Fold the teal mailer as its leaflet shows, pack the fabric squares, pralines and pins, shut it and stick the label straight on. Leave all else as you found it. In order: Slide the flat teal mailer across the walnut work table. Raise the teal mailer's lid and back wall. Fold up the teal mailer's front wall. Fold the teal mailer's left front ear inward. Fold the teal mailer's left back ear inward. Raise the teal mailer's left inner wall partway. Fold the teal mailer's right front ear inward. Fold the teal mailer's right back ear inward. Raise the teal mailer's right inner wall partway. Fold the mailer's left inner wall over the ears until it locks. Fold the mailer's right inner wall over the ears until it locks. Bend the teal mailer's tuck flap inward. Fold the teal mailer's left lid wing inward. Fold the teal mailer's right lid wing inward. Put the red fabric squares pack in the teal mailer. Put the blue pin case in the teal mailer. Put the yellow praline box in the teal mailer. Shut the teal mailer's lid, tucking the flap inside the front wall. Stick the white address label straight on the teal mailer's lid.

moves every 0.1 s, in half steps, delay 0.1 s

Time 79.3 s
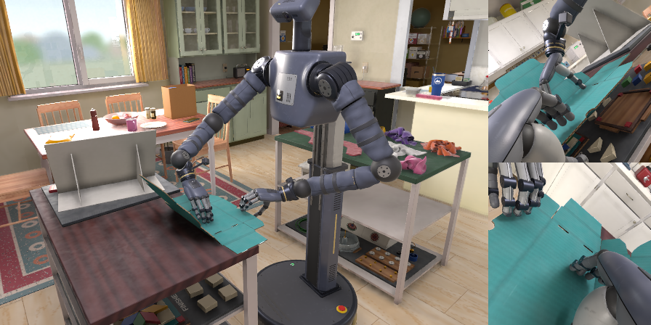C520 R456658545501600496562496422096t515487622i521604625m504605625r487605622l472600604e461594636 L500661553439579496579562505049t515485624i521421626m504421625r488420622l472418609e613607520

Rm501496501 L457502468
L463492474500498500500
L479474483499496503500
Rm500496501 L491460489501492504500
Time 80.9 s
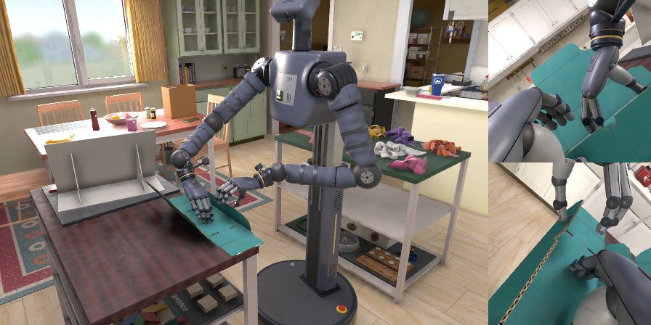C520 R456658544501600496562496422096t515486622i521604625m503603625r487605622l472603603e461594636 L478643534444580478574560531051t513487624i521421626m504421625r488420622l472418609e600615525

L481512486
Rm503497501 L491508494
Lt502494500
Rm502498501 Lt502496500
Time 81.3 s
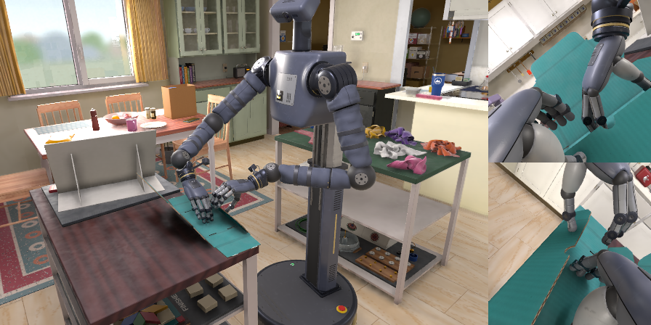C520 R456658545501600496562496422096t514486622i521604625m504603625r487605622l472603603e461594636 L475645531448582477575557534045t514481624i521421626m504421625r488420622l472418609e595616525

Rt503507502 Lt502497500
Rm502499501 Lt502499500
hold
Lt502500500
Rm501500501 Lt503501500
L504502507499504503500t503502500
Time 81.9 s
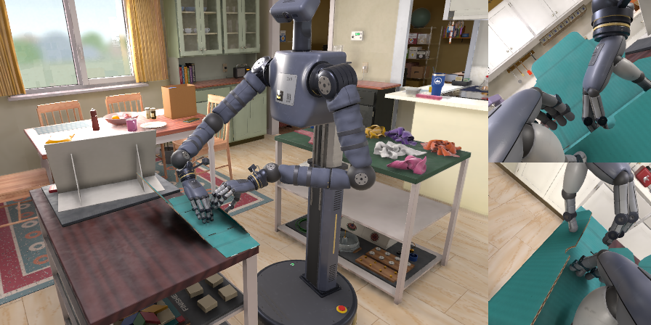C520 R456658545501600496562496422096t515486622i521604625m505603625r487605622l472603603e461594636 L475645531448582476575558534045t514481624i521421626m504421625r488420622l472418609e595616525

L523494520497510507500t503502500
Rm501501501 L539492534496516512500t502502500
L546496539496518515500e557478498
Rm500501501 L546506537496518515500t500501501e552478499
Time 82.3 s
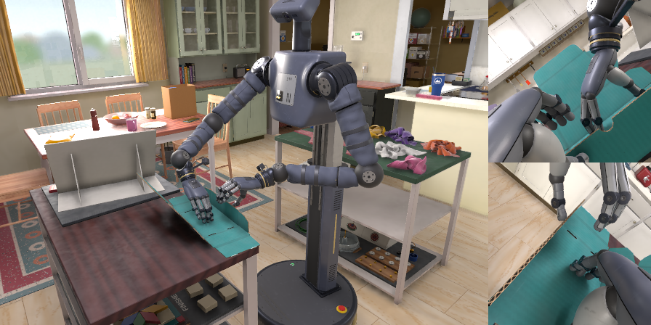C520 R456658545501600496562496422096t515487622i521604625m505603625r487605622l472603603e461594636 L481642537440577479573563526048t517485624i521421626m504421625r488420622l472418609e602614525

L545518535494516513500t499501501e546480500
L534522530497512509500t498501500
L514512514
Rt503506501m500501500 L501506502501502502500
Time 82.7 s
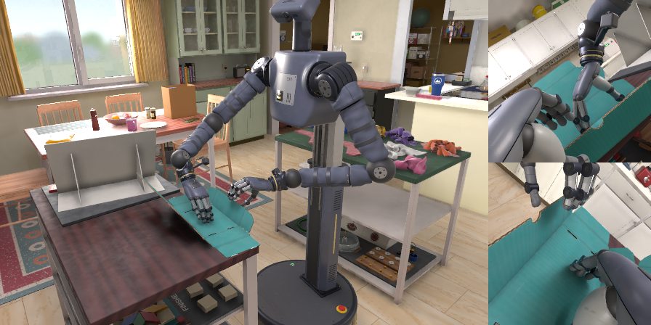C520 R456658545501600496562496422096t515488622i521604625m504604625r487605622l472603603e461594636 L490645544432571483569570516049t516486625i521421626m504421625r488420622l472418609e611610525

hold
Rm500502500
Rm500501501
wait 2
L530502477501508490500
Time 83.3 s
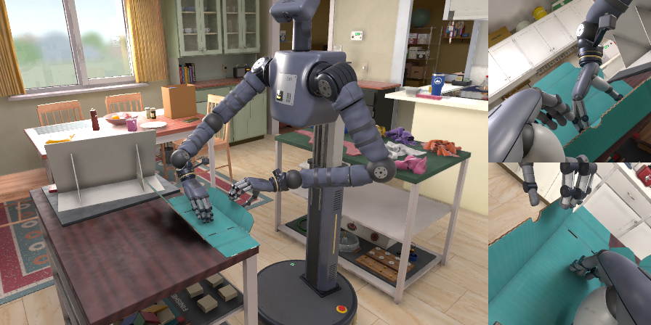C520 R456658545501600497562497422096t515488622i521604625m504605625r487605622l472603603e461594636 L490645544431571484569571516050t515486624i521421626m504421625r488420622l472418609e612610525

L566504458501516480500
L577506453502518477500
L571510455502518477500
L560520453502516477500
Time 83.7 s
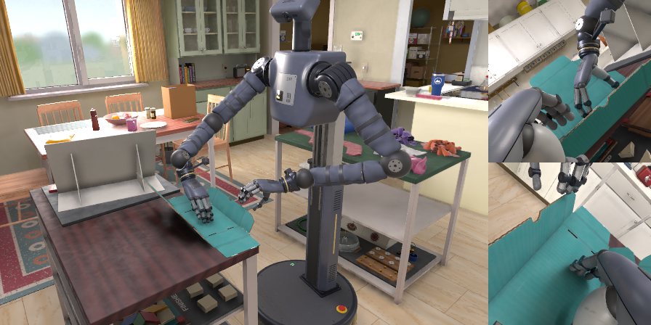C520 R456658545501600497562497422096t515488622i521604625m504605625r487605622l472603603e461594636 L502646538439578490578562510050t515486624i521421626m504421625r488420622l472418609e620599513

L550528449502516477500e509430427
Rt503506501 L538536446503518476500e492438431
L522540442503516476500e479450437
L489524452503510479500e457468440
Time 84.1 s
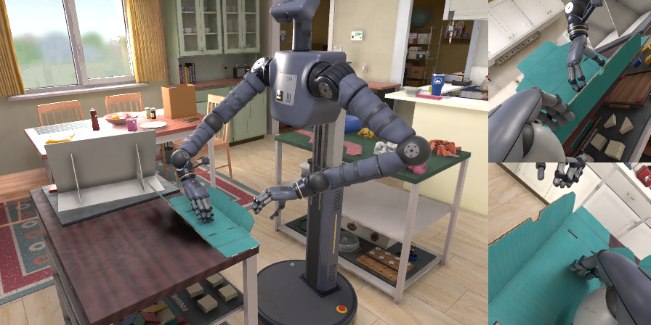C520 R456658545501600497562497422096t515488622i521604625m504605625r487605622l472603603e461594636 L515652528452588499588548500050t515486624i521421626m504421625r488420622l472418609e623584497

L461504466499504481500
L448496472498506482500
L447494475499510481500
L452494479499516481500
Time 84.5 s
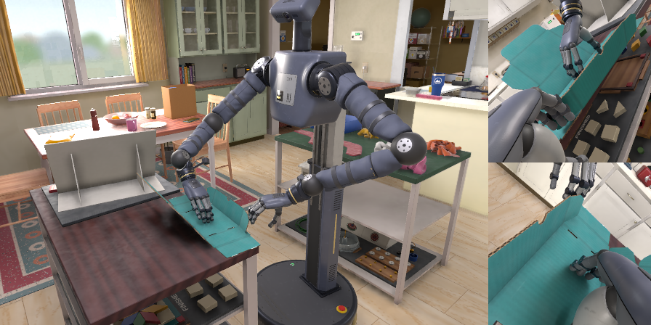C520 R456658545501600497562497422096t515488622i521604625m504605625r487605622l472603603e461594636 L510654520465594502594535494049t515486624i521421626m504421625r488420622l472418609e611579484

Rm499500501 L453490483499520484500
L455490487497524485500m499498500
L457490493498526487500
L460492498499530488500
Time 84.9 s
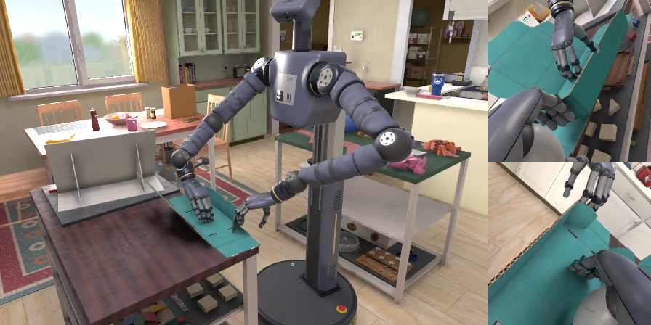C520 R456658545501600497562497422096t515488622i521604625m504605625r487605622l472603603e461594636 L501652516478597504595523480049t515486624i521421626m504422625r488420622l472418609e595572474

Rt504506501 L462494501500534493500
L465496505501534497500
L467496508500534500500i501497500m501501500
L469498511500536500500
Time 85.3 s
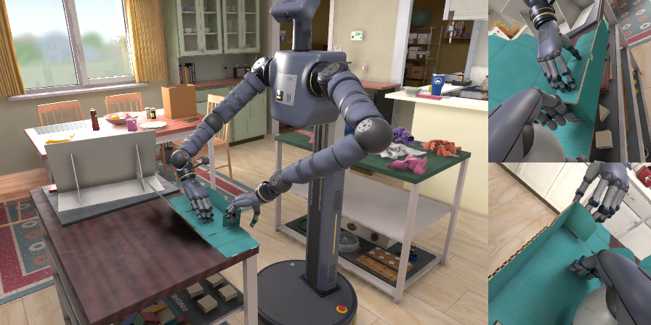C520 R456658545501600497563497422096t515488622i521604625m504605625r487605622l472603603e461594636 L494651517484598508589518457049t515486624i520423626m503420625r488420622l472418609e578563468

L471500514499534498500
L475502519499532498500i500497499
L483502533499532498500
Rm500499500 L491502533499524498500
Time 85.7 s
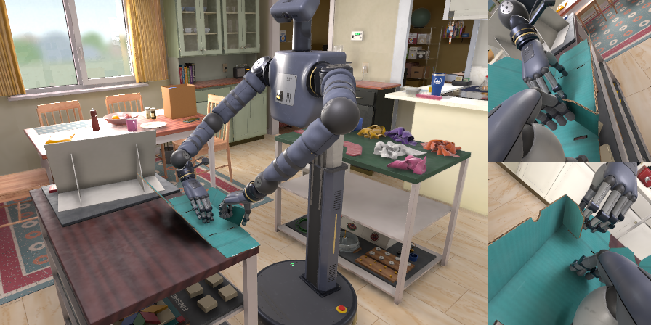C520 R456658545501600497563497422096t515488622i521604625m504605625r487605622l472603603e461594636 L489650521486598511574518436050t515486624i521421625m504421625r488420622l472418609e555549468

L495502518501512497500
L500502493502496499500i500499501
L499498462500480500500
L505498446500470500500
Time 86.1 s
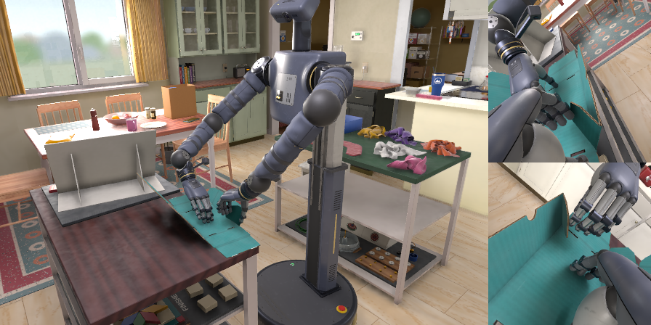C520 R456658545501600497563497422096t515488622i521604625m504605625r487605622l472603603e461594635 L488650524488598512568518429051t515486624i521419625m504421625r488420622l472418609e548546470

L516498448502466499500i501501500
L512498453504466499500i500501500
L487498456507470500500i500502500
Rm499498502 L468502452510468501500
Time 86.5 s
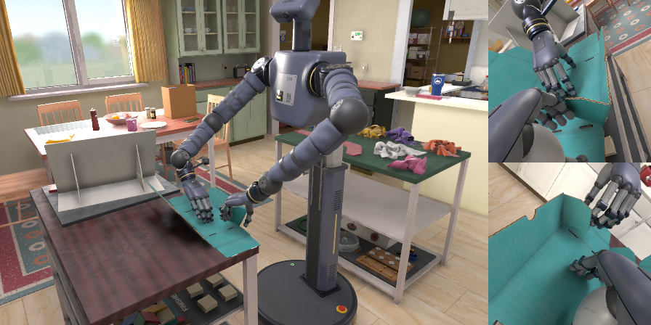C520 R456658545501600497563497422096t515488622i521604625m504605625r487605622l472603603e461594636 L490649514485598511583518448050t515486624i521420625m504421625r488420622l472418609e565551466

L461508442514462500500
L465512430517456501500
L466512424518452502500
L472514425520452501500
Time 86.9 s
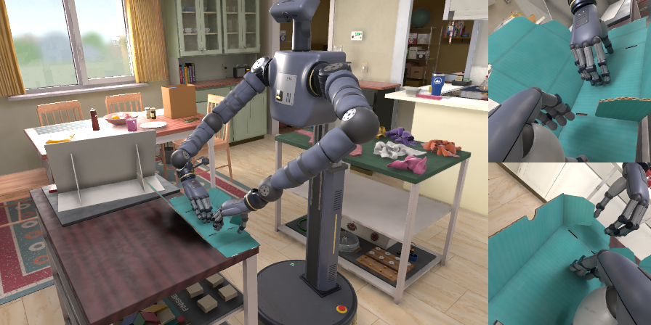C520 R456658545501600497563497422096t515488622i521604625m504605625r487605622l472603603e461594636 L483650502481597516594522475050t515486624i521421626m504421625r488420622l472418609e572558467

Rt503506502 L472514430517456501500
L467512443516462502500
L460514462513466501500
Rm500499501 L456512481512470499500e513578537
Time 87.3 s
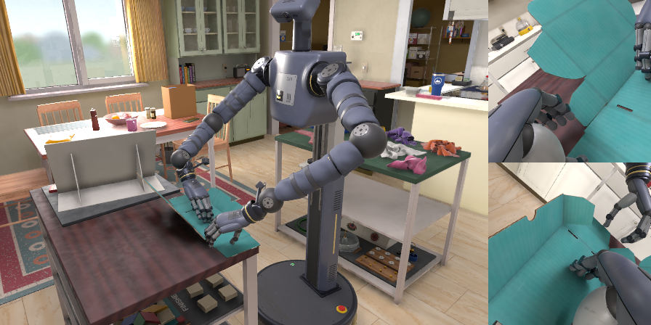C520 R456658545501600496563496422096t515487622i521604625m504604626r487605622l472603603e461594636 L477652487474594522596524511050t515486624i521421626m504421625r488420622l472418609e578569470

L460510498510472501500e509580542
L463506520510474501500e508576548
L466502539508476502500
Rt503506501 L474502551508478502500
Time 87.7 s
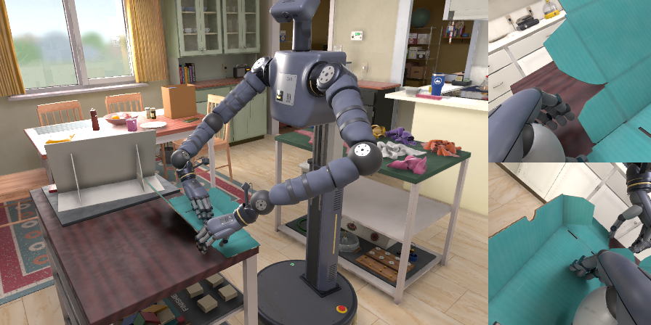C520 R456658545501600496563496422096t515487622i521604625m504604626r487605622l472603603e461594636 L469654487469592524592522533050t515486624i521421626m504421625r488420622l472418609e580585479

L483502547507480503500
Rm500500501 L500502536501490502500
Rm500499500 L526502521493506500500
Rm500499500 L539500515486520497500
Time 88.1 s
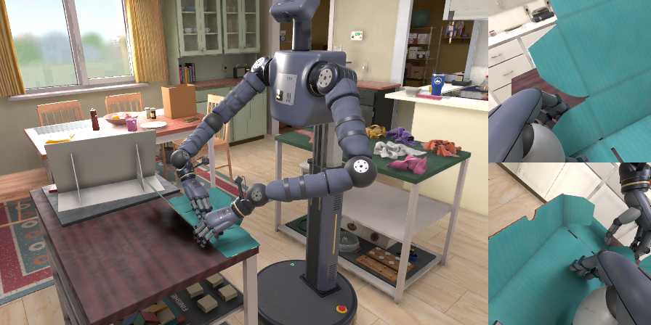C520 R456658545501600497563497422096t515488622i521604625m504605626r487605622l472603603e461594636 L467653497465591523586522546050t515486624i521420626m504421625r488420622l472418609e582598490

L538500520479524494500
L525496527477526494500
L514496532477528491500
Rm499499501 L503496529480530492500
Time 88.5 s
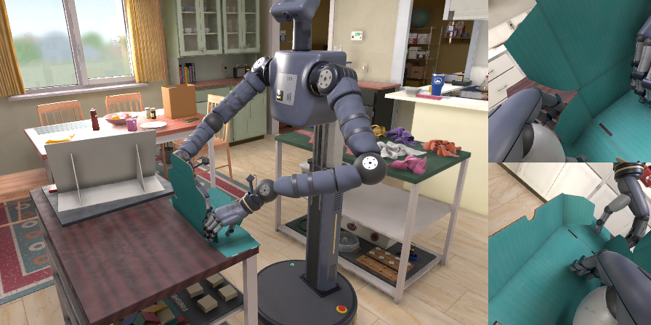C520 R456658545501600497563497422096t515487622i521604625m504604625r487605622l472603603e461594636 L475653502471594515593524528050t515486624i521420626m504421625r488420622l472418609e588594487

L496496527481532493500
L491496523483532492500i501501500
L488494525486534493500
L486496522488536493500m500498500
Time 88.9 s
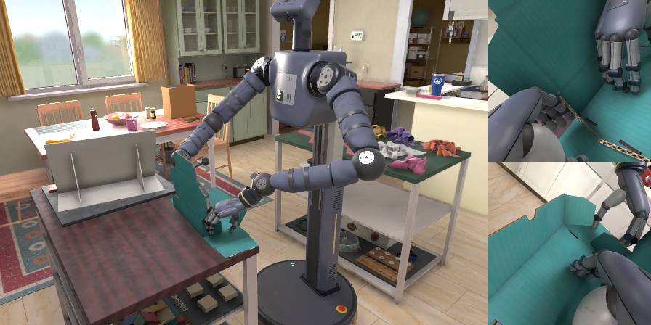C520 R456658545501600497563497422096t517487622i521604625m504604625r487605622l472603603e461594636 L476652507479597506598521503049t515486624i520421626m504422625r488420622l472418609e583588482

Rm500500502 L482500517492536496500
L476500514496536498500
Rm500501502 L466502518499536498500i500499499
Rm500501501 L467502515500528500500i500499500
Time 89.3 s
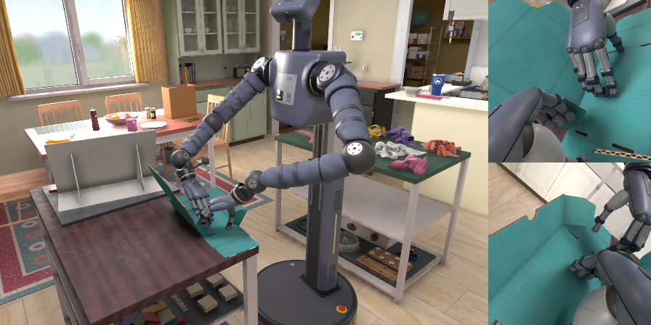C520 R456658545501600496562496422096t517487622i521604625m504604625r487605622l472603603e461594636 L473651512483598505595517475049t515486624i521422625m504421625r488420622l472418609e574581476

L480502506500514500500
Rt501507501 L505500497500502500500
L534494487500494500500
Rt500506501 L555492478502490499500
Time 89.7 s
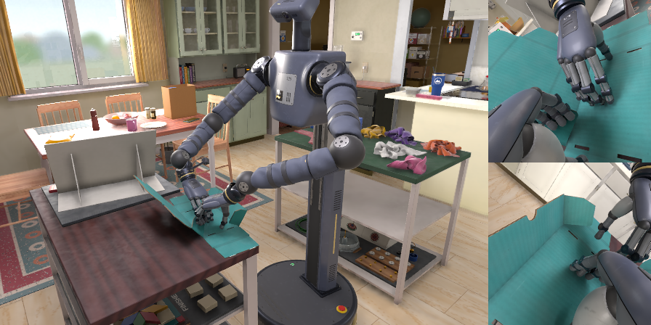C520 R456658545501600496562496422096t517487622i521604625m504604626r487605622l472603603e461594636 L470651514484598506591518463050t515486624i521421625m504421625r488420622l472418609e567577474

L560492474502488499500m501500501
L547494480500490500500
Rm501501500 L521498491
L502502496
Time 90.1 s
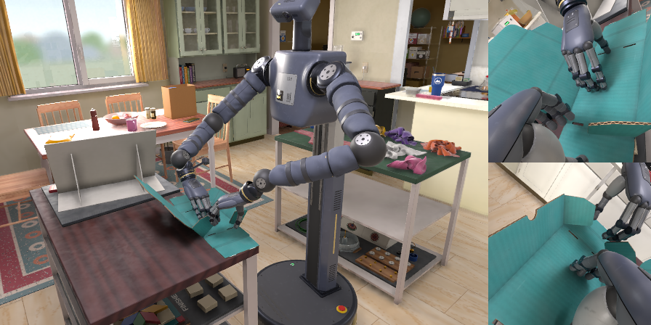C520 R456658545501600496562496422096t516487622i521604625m504604626r487605622l472603603e461594636 L482648509483598505594518470050t515486624i521421625m504420626r488420622l472418609e581575473

Lm499500499
Rt500506502
hold
hold
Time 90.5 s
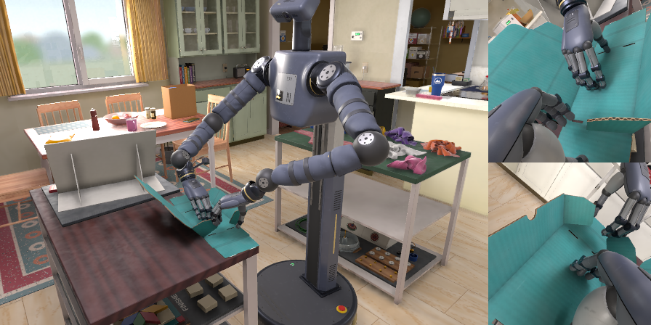C520 R456658545501600497562497422096t517487622i521604625m504604625r487605622l472603603e461594636 L483648509483598505594518471050t515486624i521421625m504421625r488420622l472418609e582574473

Rt499507501 L494504499
L496506501
Rt499507501m501502501
L496504498502500499500
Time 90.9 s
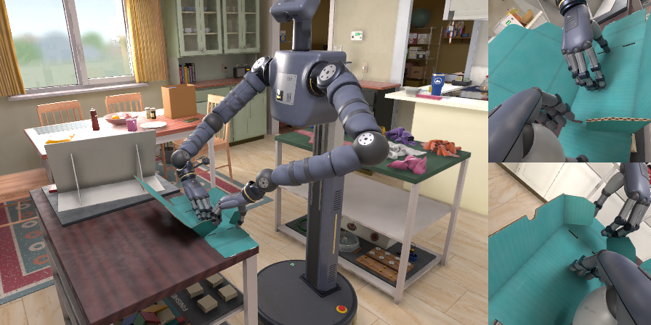C520 R456658545501600497562497422096t516488622i521604625m504605625r487605622l472603603e461594636 L483649509483598505594518471050t515486624i521421625m504421625r488421621l472418609e581575473

hold
hold
Lr499499500
Rt498506501 L499502496
L512500482r499498500
